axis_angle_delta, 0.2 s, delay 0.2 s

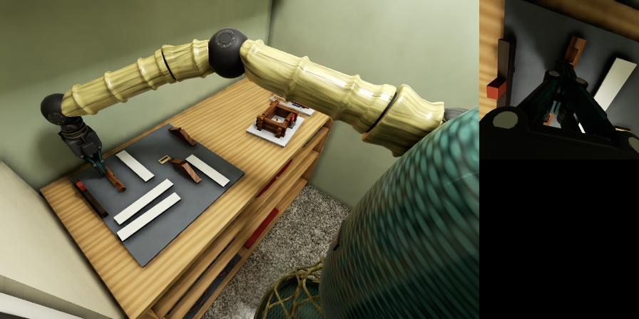R 951 57 57, 0 0 -100, -17 -99 0, 0. Base. Camera 285 261 639, 33 -61 -73, -87 -50 3

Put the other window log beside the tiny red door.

position: -0.1 -0.4 -1.3; rotation: 0.02 0.03 -1.00 0.5; gripper: 0.0
base: 0.0 0.0 0.0
